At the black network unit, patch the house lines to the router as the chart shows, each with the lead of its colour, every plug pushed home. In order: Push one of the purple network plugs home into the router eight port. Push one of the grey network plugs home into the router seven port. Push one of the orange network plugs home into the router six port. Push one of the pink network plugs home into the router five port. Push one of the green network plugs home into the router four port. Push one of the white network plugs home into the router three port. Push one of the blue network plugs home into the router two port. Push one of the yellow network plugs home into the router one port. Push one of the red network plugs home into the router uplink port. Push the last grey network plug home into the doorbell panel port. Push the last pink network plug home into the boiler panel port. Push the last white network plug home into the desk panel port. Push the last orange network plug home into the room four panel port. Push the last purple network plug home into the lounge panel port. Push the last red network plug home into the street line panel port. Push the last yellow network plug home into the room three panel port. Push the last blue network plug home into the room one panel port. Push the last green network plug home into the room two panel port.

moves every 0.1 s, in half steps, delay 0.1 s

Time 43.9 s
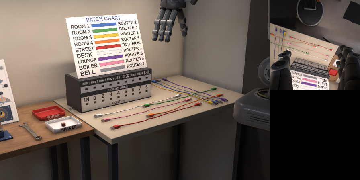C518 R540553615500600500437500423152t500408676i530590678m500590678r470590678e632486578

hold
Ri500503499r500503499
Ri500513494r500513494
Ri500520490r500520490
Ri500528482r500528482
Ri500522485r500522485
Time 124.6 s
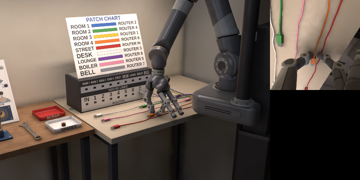C518 R524647636495600494576500435011t500482676i530625657m500516678r470625657e578493632

R486500487t500493500
R482504483t500497500
R482508483t500500499
R489508488t500501500
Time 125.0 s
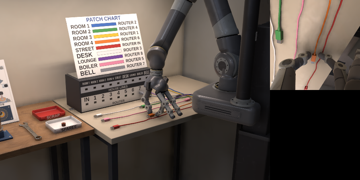C518 R522647634495600494576500435021t500476676i530625657m500521678r470625657e576494632

Rt500503500m500496500
Rt500503501
hold
Rt500504500m500495500
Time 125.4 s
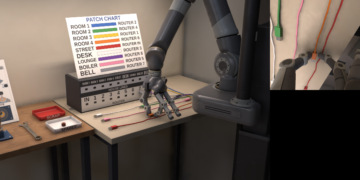C518 R521648632495600495576500435018t500478675i530625657m500519678r470625657e575494632

Rt500504500m500495500
hold
Rt500501500m500497499
Rt500505498i500496504m500491496r500496504
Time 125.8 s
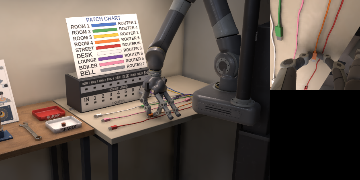C518 R520647632495600495576501435013t500480676i530625657m500516678r470625657e575494631

Rt500509496i500493506m500485493r500493506
Rt500510496i500493506m500484493r500493506
R503504499t500510496i500492506r500492506
R503494499i500492506r500492506
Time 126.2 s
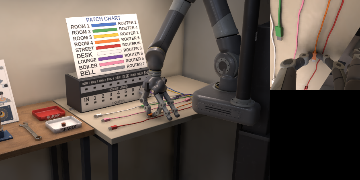C518 R520648632495600495576501435010t500481675i530619662m500514677r470619662e575494631

R504480499i500492506r500492506
R504468501i500492505r500492505
R502468501i500492505r500492505
R500480500i500492505r500492505
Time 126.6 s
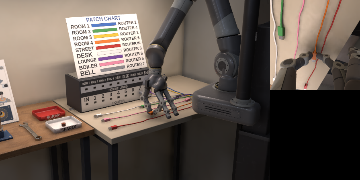C518 R521644632495600494576500435010t500481675i530610668m500514677r470610668e578492629

Ri500492505r500492505
hold
hold
R498484506500508500500t500517493i500500499m500476489r500499500
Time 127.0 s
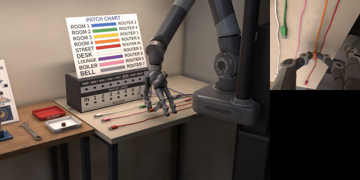C518 R521641632495600494576500435010t500481675i530601674m500514677r470601674e580491627

R496468513499520502500t500524489i500501499m500467482
R493462527499536502500i500500499m500466481r500499500
R488464542500550500500t500524489i500496502m500466481r500497501
R481474555500560500500r500496502
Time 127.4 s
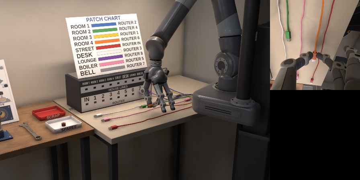C518 R520635635493600495565500424008t500482675i530600674m500513677r470600674e584490623

R481484561502562501500i500495502r500496502
R481492563502562501500
R479498563502562501500
R479506563502564501500
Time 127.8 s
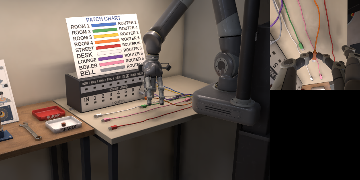C518 R516631649492600499524501403008t500482675i530595676m500513677r470596676e584490624

R479510563502564501500
R480514559503562499500
R479516556503562499500
R478518552502562501500
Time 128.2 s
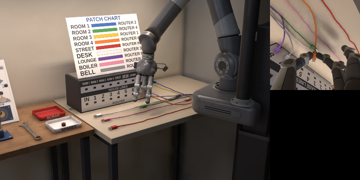C518 R511633662493600503475501403008t500482675i530594676m500513677r470595676e578493631

R478518547502562501500
R480516542503554499500
R480514533503542499500
R482512528502526501500
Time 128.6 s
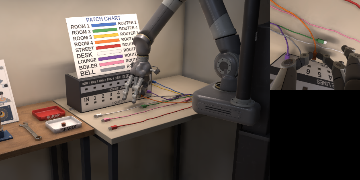C518 R507637673496600507435503424008t500482675i530594676m500513677r470595676e570497635

R485506525
R490502518
R492500510
R496500505
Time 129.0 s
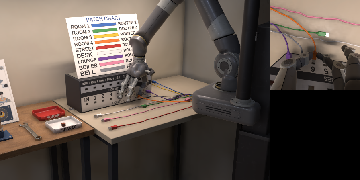C518 R503639679497600508426503432008t500482675i530594676m500513677r470595676e566500638

hold
hold
hold
hold
R497500501500502500500
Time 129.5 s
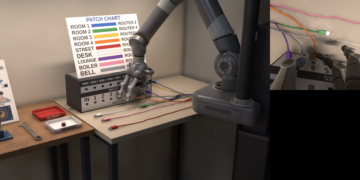C518 R503639679496600508427503432008t500482675i530594676m500513677r470595676e565500639

R495498503
R494498504501502498500
R496500505
R496500505
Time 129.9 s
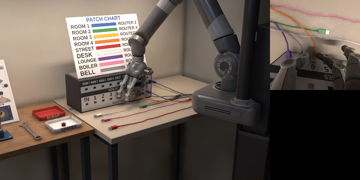C518 R502639680497600508426503433008t500482675i530594676m500513677r470595676e565500639

R496500505
R498500506501496503500
R496500507503494503500
R495500509505496504500
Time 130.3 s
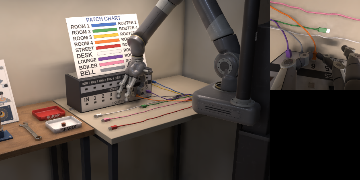C518 R502639681497600509426504432008t500482675i530594676m500513677r470595676e564501639

hold
R496500505
R496500505502498501500
hold
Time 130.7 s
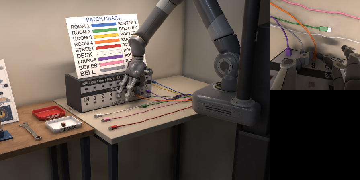C518 R501639682495599511428504431008t500482675i530594676m500513677r470595676e564500639

hold
R500500500500500500500
hold
hold
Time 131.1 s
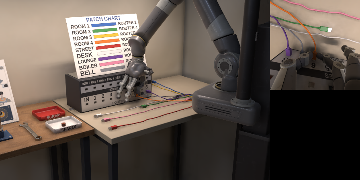C518 R501639682495599511428504430008t500482675i530594676m500513677r470595676e564500639

hold
R499500504501500503500t500515494m500478491
R497500503503500503500t500503499m500496499
Rt500499500m500501500
R500500500503502503500t500498500m500502500
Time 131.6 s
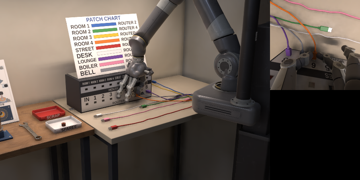C518 R501639682494599512428504431009t500482675i530594676m500514677r470595676e565500638

R507502492502506507500m500501499
R513504481500508513500
R517506474499510515500
R517506476500510513500t500499500i500530481m500498501r500530480
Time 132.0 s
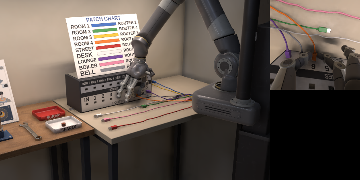C518 R502640680489599513425501433014t500479675i530594676m500516677r470595676e567498637

R510504484t500499501
R504500495499502502500
R500500500m500496501
R499500502i500503497m500496500
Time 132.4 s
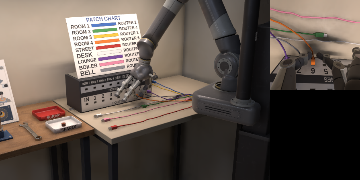C518 R504640676484598514422497437013t500478676i530622660m500514678r470622659e570497634

R497500503m500495500
Rm500494500
R499500502t500507498i500499501m500492497r500499501
Rt500518493i500496504m500477487r500494505
